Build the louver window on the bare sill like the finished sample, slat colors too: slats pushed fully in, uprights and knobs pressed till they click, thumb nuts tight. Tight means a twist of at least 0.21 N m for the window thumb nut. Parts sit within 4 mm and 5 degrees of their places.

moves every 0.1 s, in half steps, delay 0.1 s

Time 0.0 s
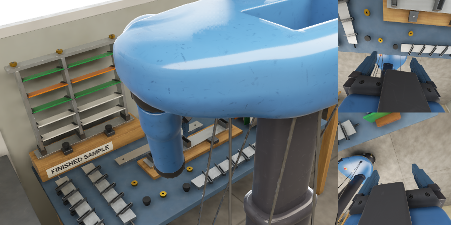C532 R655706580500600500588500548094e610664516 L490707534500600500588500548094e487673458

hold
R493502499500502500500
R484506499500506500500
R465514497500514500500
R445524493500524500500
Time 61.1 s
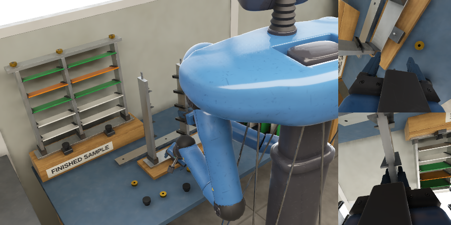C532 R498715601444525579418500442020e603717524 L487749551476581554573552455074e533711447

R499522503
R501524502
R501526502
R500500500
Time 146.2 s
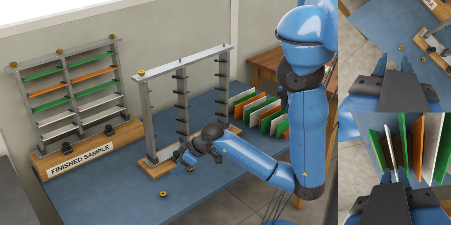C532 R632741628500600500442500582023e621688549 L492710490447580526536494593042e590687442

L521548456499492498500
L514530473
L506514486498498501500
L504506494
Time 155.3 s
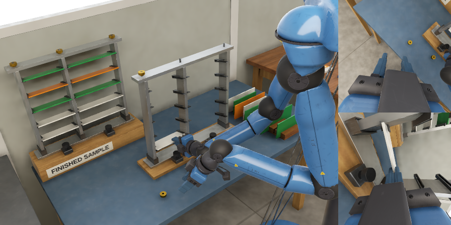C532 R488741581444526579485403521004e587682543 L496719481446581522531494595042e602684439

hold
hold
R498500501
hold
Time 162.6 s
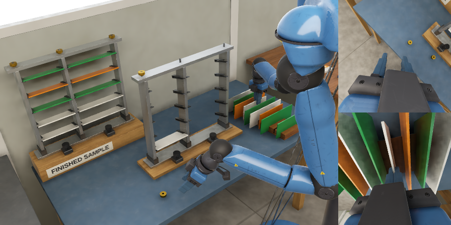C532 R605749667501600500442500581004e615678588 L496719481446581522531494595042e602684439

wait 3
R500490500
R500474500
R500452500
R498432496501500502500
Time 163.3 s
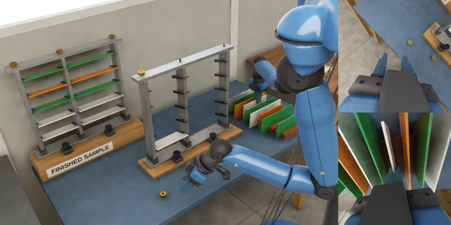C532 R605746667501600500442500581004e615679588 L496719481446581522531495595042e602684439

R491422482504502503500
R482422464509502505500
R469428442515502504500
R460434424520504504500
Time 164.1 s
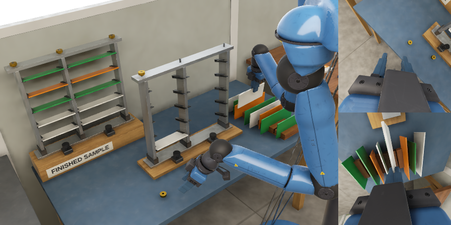C532 R593717645497598521445481582004e616687561 L496719481446581522531495595042e602684439

R450458407517504503500
R447460406517504503500
R443464407518504500500
R443470410518504500500
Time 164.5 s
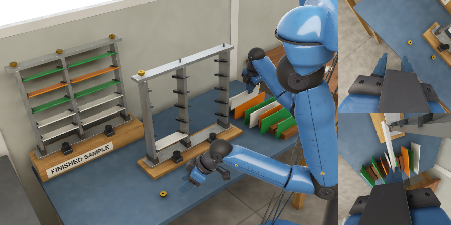C532 R582707624497594535448469580004e622688544 L496719481446581522531495595042e602684439

R441478415517502503500
R438484419518502505500
R437488422518500505500
R435492423516498505500
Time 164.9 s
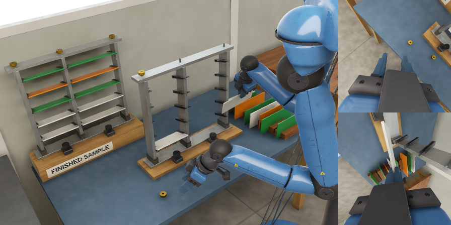C532 R569701605498588548451457576004e631688541 L496719481446581522531495595042e602684439

R431498418518498509500
R426502414520498510500
R426506412522496514500
R425510410522494518500
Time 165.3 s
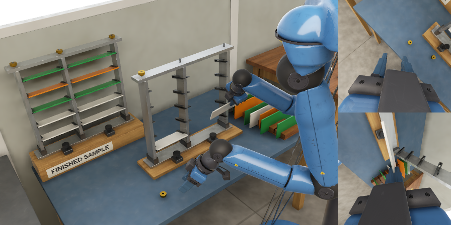C532 R554700587493579561453444568004e630688546 L496719481446581522531495595042e602684439

R421516412523492524500
R417520418526490530500
R409524429530484534500
R401528439530480539500
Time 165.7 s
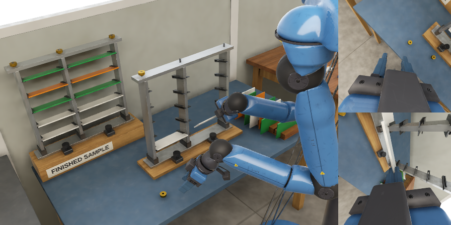C532 R537704569477563574462424553004e624688548 L496719481446581522531495595042e602684439

R397532454528474540500
R398532470526470539500
R413530487519472529500
R430528503513478518500
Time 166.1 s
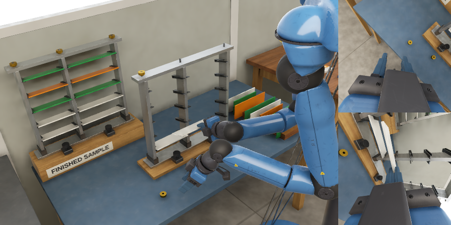C532 R515710559449535579480406529004e618688546 L496719481446581522531494595042e602684439

R449524518507488510500
R464516527502494504500
R481510520
R493504508
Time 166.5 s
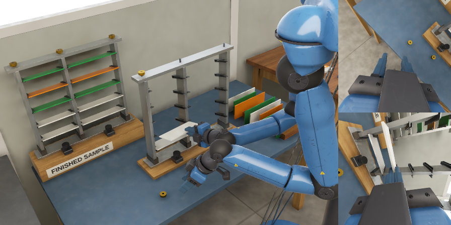C532 R503715562439526575485403521004e614688545 L496719481446581522531494595042e602684439

hold
R498500501
hold
hold
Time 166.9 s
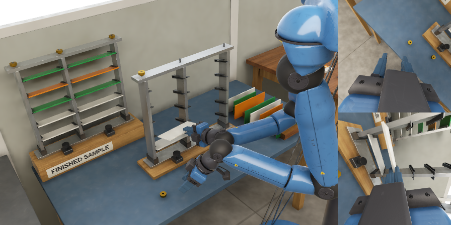C532 R502716564439526574485403521004e613688545 L496719481446581522531494595042e602684439

R496498502
R494498505
R494502510
R493504512
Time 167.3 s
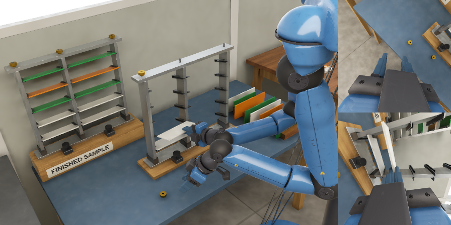C532 R501716564438526574485403521004e613688544 L496719481446581522531494595042e602684439

R493504512
R494504510
R496504511
R497504513
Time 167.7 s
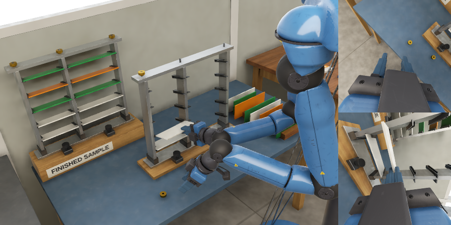C532 R499717567438526574485403521004e611688544 L496719481446581522531494595042e602684439

R494504514
R489506514501502502500
R484508517502506499500
R478508520501508497500
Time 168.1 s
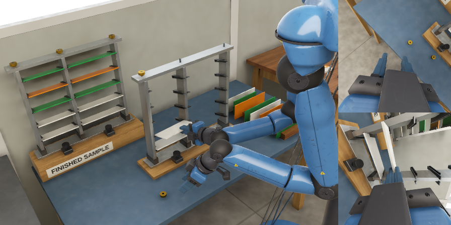C532 R498718570439525575486403521004e610688544 L496719481446581522531494595042e602684439

R476510523501508497500
R475510526502508499500
R477510527
R481508525499502498500
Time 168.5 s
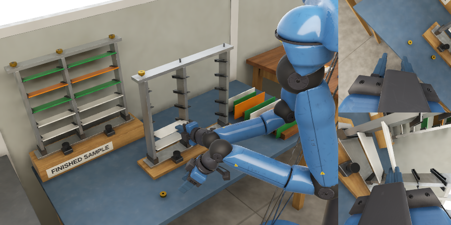C532 R492720575444525579486403520004e602686543 L496719481446581522531494595042e602684439

R485508523
R486506518
R491504513
R494504510
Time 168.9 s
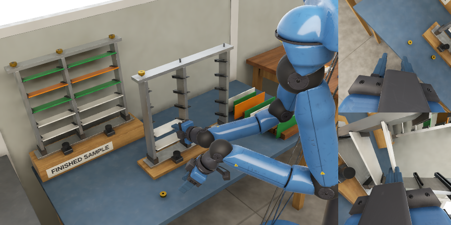C532 R489722580445526579485403521004e597685544 L496719481446581522531494595042e602684439

R495502504
R495502504
hold
hold
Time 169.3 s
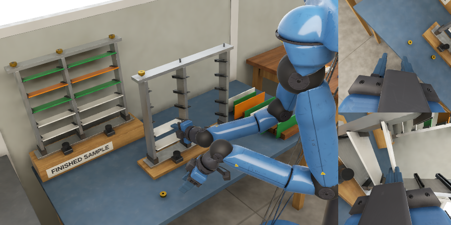C532 R488722581445526579485403521004e597685544 L497719481445581522531494595042e602684439

R498502501
R500500500500500500516
hold
hold
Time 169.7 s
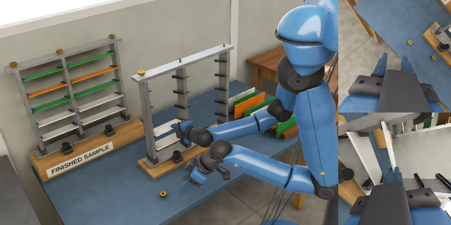C532 R488722581445526579485403521004e597685544 L496719481446581522531494595042e602684439

hold
hold
R500500500
R501500497
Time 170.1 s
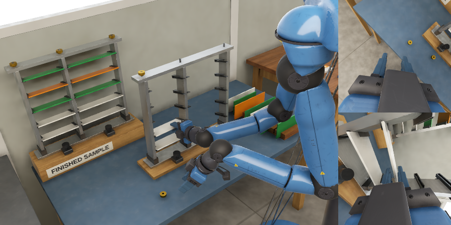C532 R488722581445526579485403521020e597685544 L496719481446581522531494595042e602684439

R506496490
R514492482
R523490469
R532488464499502498500
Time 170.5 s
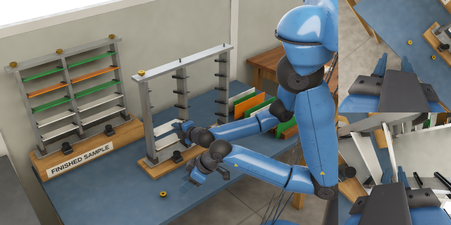C532 R490721578445526579485403521020e598686544 L496719481446581522531494595042e602684439

R541490480492502493500
R554496505485502487500
R574500528475504481500
R593502544470504475500
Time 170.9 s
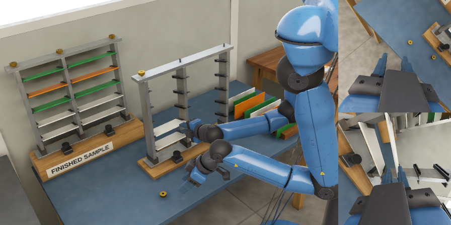C532 R501720576448536577479407529020e607687544 L496719481446581522531494595042e602684439

R602500553467504474500
R605500555466504472504
R605500555466504472500
R606500557469506473500
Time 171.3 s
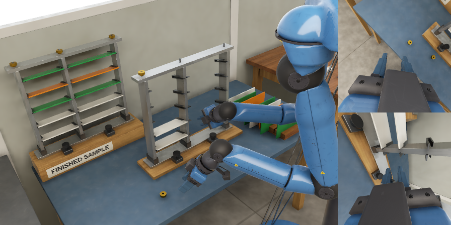C532 R524720587461565565462424552020e625688547 L496719481446581522531494595042e602684439

R606500557469508473500
R607502559470508475500
R607504559471506477500
R606506557471506477500
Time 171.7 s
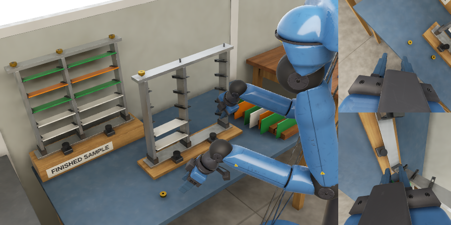C532 R547720600477585548452447570024e633687543 L496719481446581522531494595042e602684439

R609506554472504480500
R610506551473504482500
R611508546476502483500
R613508540478502486500
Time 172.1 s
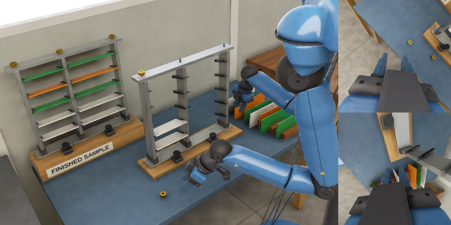C532 R571721611490595529447470580024e630687538 L496719481446581522531494595042e602684439

R617510534480500490500
R619512529480500490500
R619514524482500491500
R619516520485498492500
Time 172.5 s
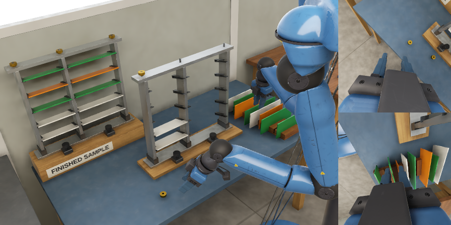C532 R597723617496599513445487582024e625688537 L496719481446581522531494595042e602684439

R620520513486498494500
R620522508488498495500
R613526507491500495500
R603532505493500495500
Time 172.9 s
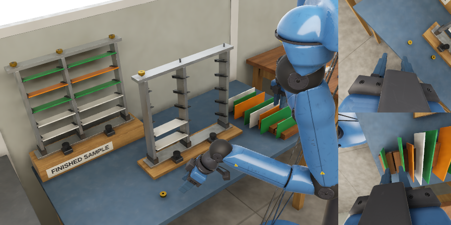C532 R622727619497600503442496582024e621688539 L496719481446581522531494595042e602684439

R580536505
R554540505
R528544502498500496500
R510544502
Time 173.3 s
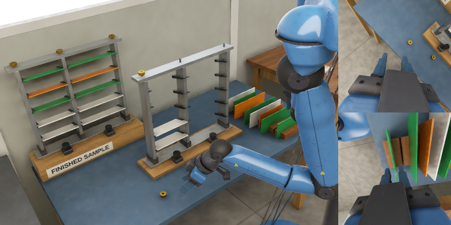C532 R636734620498600501442498582024e620688542 L496719481446581522531494595042e602684439

R503530501
R500514500
hold
hold
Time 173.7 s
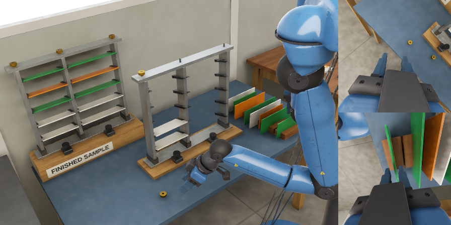C532 R637741620500600500442500581024e620688542 L496719481446581522531494595042e602684439

hold
R500508500
R500516500500502500500
R502524499
R502528499
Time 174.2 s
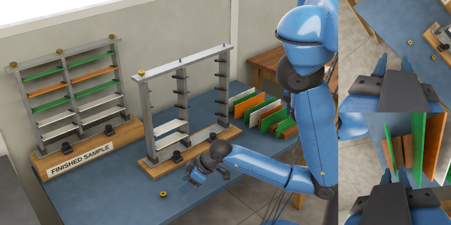C532 R637743620500600500443500582024e619688542 L496719481446581522531494595042e602684439

R500526500
R500520500
R500512500
hold
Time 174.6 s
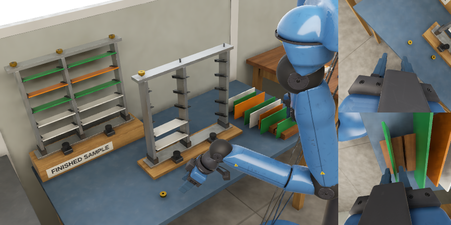C532 R638749620500600500443500582024e619688542 L496719481446581522531494595042e602684439

hold
R500500500500500500476
hold
hold
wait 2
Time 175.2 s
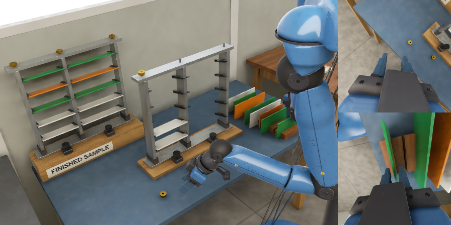C532 R638749620500600500443500582019e619688542 L496719481446581522531494595042e602684439

hold
hold
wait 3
R500488500
R500474500
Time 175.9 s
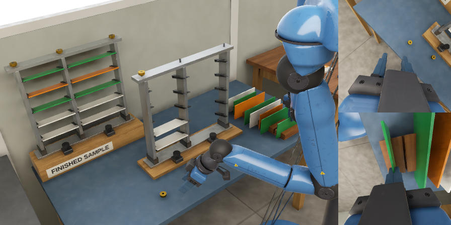C532 R638749620500600500443500582004e619688542 L496719481446581522531494595042e602684439

R500454500
R496438500
R479432502502500499500
R456434501504500500500
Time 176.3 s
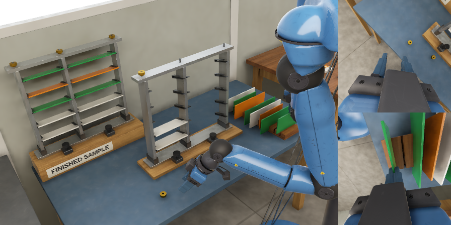C532 R637740620500600500443500582004e619688542 L496719481446581522531495595042e602684439

R429440501508500503500
R408442503511500504500
R397446499513500505500
R392452493513500505500
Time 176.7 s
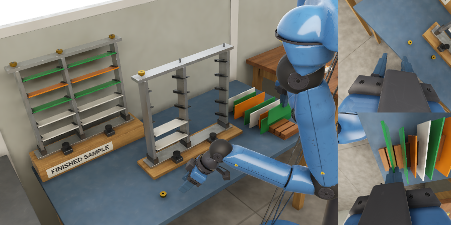C532 R625728621500600505443495582004e620688540 L496719481445581522531495595042e602684439

R390456489513500505500
R390460485516502505500
R390464476517502507500
R389466470518500509500
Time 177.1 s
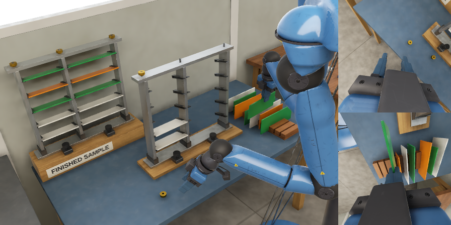C532 R598716618498598518444484581004e624688537 L496719481446581522531495595042e602684439

R390470462519500511500
R394472456521500512500
R397474448523498515500
R396476442523496520500
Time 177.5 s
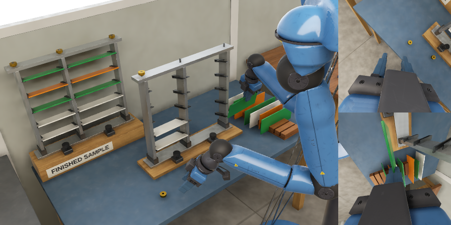C532 R575709610492594533446468578004e629688538 L496719481446581522531495595042e602684439

R400478438524494522500
R404480431525494523500
R404480427527492527500
R405480424526490530500
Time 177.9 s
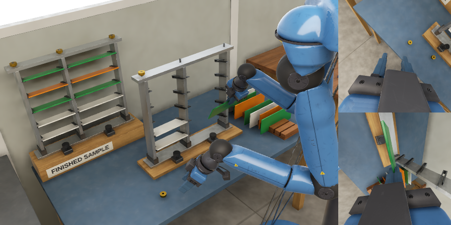C532 R553704596477584550450446568004e634687542 L496719481446581522531495595042e602684439

R408480422527490532500
R408480421529490532500
R408480421530490534500
R408480421530492534500
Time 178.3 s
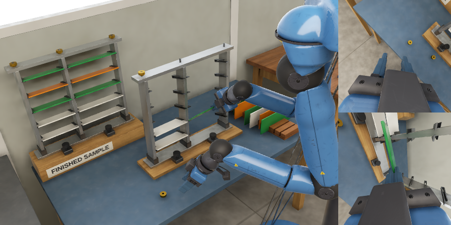C532 R532699579457564564461423551004e633688548 L496719481446581522531495595042e602684439

R410482426531494532500
R416482434529494528500
R429490455524494522500
R442498477516496514500
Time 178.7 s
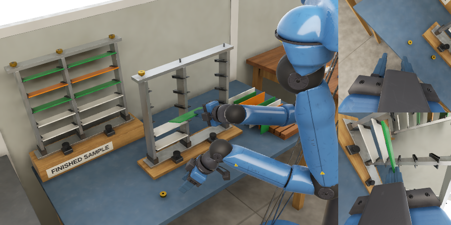C532 R513695563442536573480407529004e621688547 L496719481446581522531495595042e602684439

R458504505508498507500
R469510524
R484508521
R494504510
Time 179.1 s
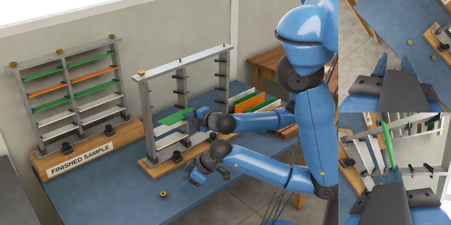C532 R502696563439526575486403521004e614688545 L496719481446581522531494595042e602684439

hold
R500498500
hold
hold
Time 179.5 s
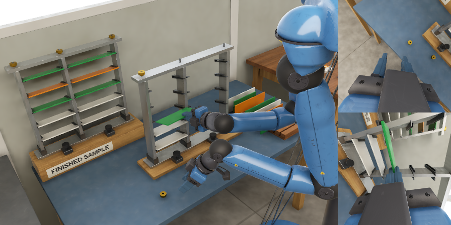C532 R502697564438526574485403522004e614688545 L496719481446581522531494595042e602684439

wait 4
R503498501
hold
R500500500
hold
hold
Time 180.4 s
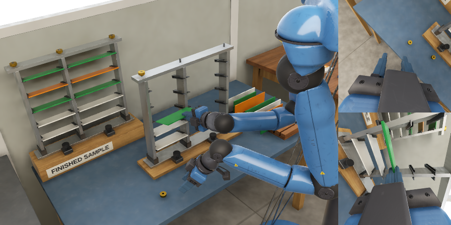C532 R502697564439526574485403522004e614688545 L496719481446581522531494595042e602684439

R497498504
R495500507
R492502511
R492504511
R494504510
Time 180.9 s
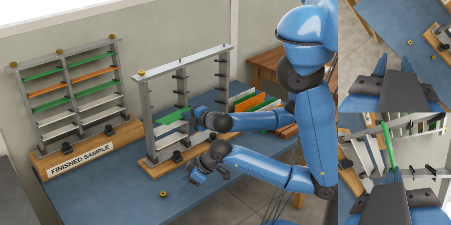C532 R500697566438526574485403522004e613688545 L496719481446581522531494595042e602684439

R494504510
R497504513
R495504513
R493504512
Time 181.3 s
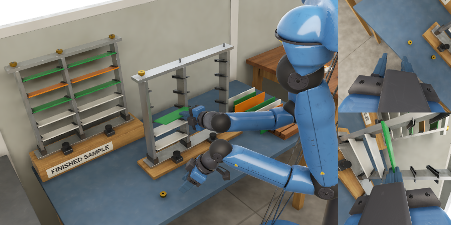C532 R499698568438526574485403522004e613688545 L496719481446581522531494595042e602684439

R488506517502504499500
R481508520504506498500
R478510524501508497500
R477510527501508497500
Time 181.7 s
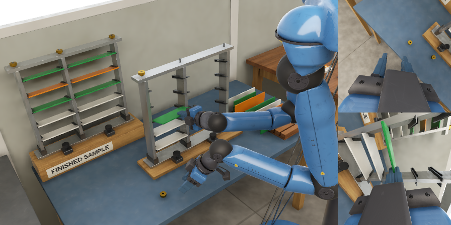C532 R497699571439526575485403521004e609688545 L496719481446581522531494595042e602684439

R477510527502506499500
R479508526
R483508524
R486506518
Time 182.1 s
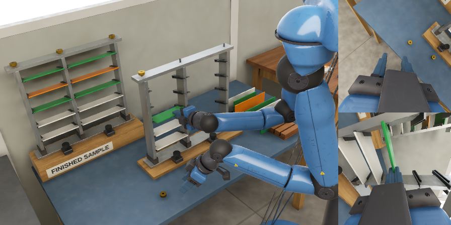C532 R491702578444525579485403521004e603687544 L496719481446581522531494595042e602684439

R489504514
R492504511
R495502507
R498502505
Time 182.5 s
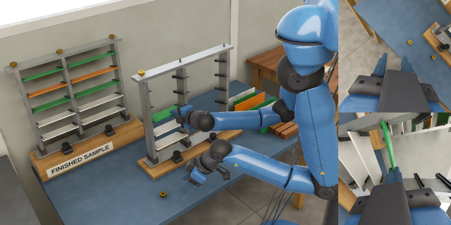C532 R489703581443525578485403521004e601686545 L496719481446581522531494595042e602684439

R498502505
R498502505500500500500
hold
hold
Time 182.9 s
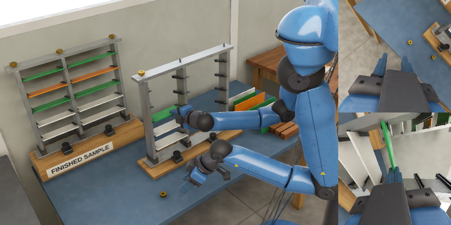C532 R488703581444525579485403521004e600686545 L496719481445581522531494595042e602684439

R499500503500500500500
hold
hold
hold
R499500503500500500516
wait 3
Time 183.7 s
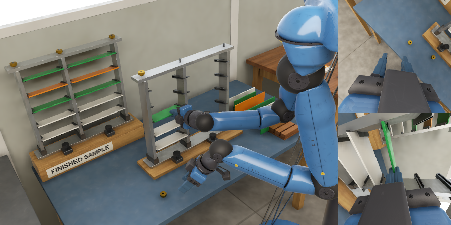C532 R488703581444525579485403521004e600686545 L496719481446581522531494595042e602684439

hold
hold
R505498496
R508496489
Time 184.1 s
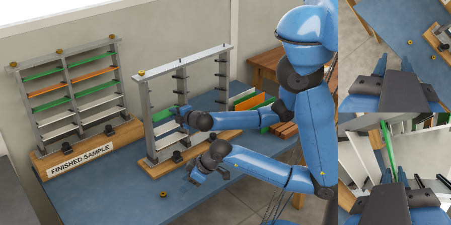C532 R488703582444525579485403521020e600686545 L496719481446581522531494595042e602684439

R515494481
R525490470499500498500
R537490471496500497500
R551498491492500493500
